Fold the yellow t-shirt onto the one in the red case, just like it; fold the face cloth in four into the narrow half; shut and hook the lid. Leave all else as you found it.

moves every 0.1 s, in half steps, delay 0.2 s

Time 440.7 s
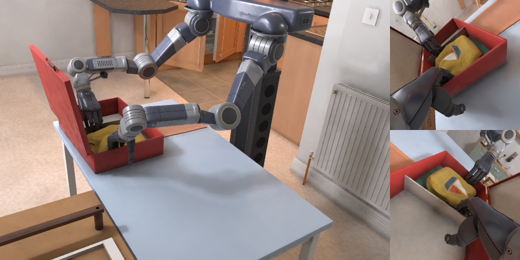C529 R409678581500600500557500418060t515509624i521585626m504585625r487585621l473587609e454636642 L451678524501600501557500418060t515491625i521415625m504416625r488416622l473417611e534636524

R502460501 L502458501l499495498
R502460501i500499500 L502458501
R503460499 L502460501500498500500l500499500
R504462500502510501500 L501462503500488500500
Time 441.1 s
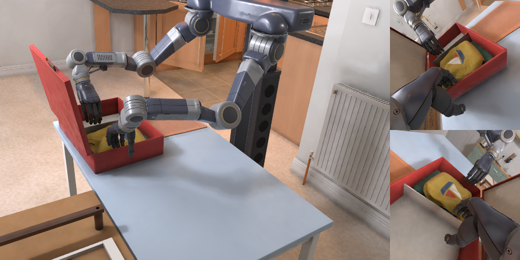C529 R409670581500600500557500418060t515509624i521585626m504585625r487585621l473587609e453634643 L451670524500600501557500418060t515491625i521415625m504416625r488416622l472412609e534634522

R506462501502522501500 L502462504500478500500
R509462501500528500500 L503462507500472500500
R512462500498530499500 L502462508500470500500
R514462499500530500500 L503462511500470500500
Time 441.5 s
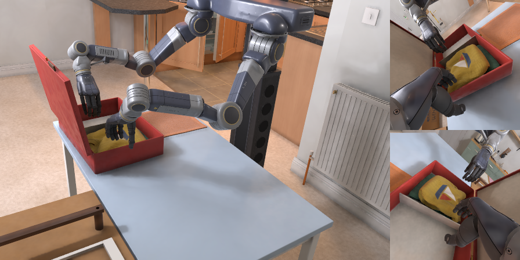C529 R410662581500600500545501411060t515509624i521584626m504585625r487585622l473587609e454636644 L451662524500600501568500427060t515491625i521415625m504416625r488416622l472413609e536635522

R514464499500530500500 L503462514500472500500e509504496
R517462499500530500500 L503462514500472500500
R520460498500530500500 L503460514500470500500
R520458498500528500500 L501460517500470500500
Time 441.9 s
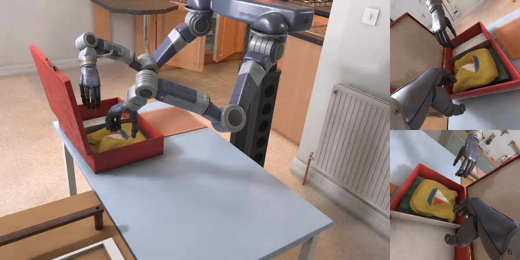C529 R413654580500600500523500403060t515509624i521584626m504585625r487585622l473587609e456640645 L451654527500600501583500444060t515491625i521415625m504416625r488416622l472413609e538637522

R522460499500528500500 L501460517500472500500
R516474500500520500500 L502472513500482500500
R507490500
L502498501500498500500
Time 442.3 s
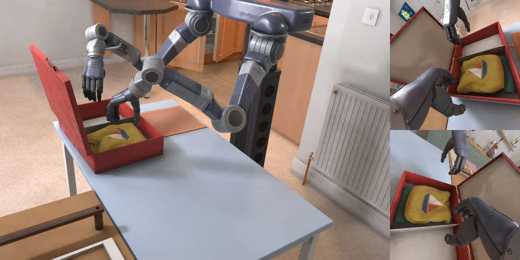C529 R417646580500600500503500400060t515509624i521584626m504585625r487585622l473587609e458642645 L451646530500600501592500461060t515491625i521415625m504416625r488416622l472413609e538637522

hold
hold
R501504491500504500500t500503500i500498500m500498500r500497500l500497500 L491504504500498500500t500498500i500502500m500503500r500502500l500502500
R499510478500508500500t500505500i500495500m500495500r500495500l500495500 L478510506500494500500t500495500i500505500m500505500r500505500l500505500
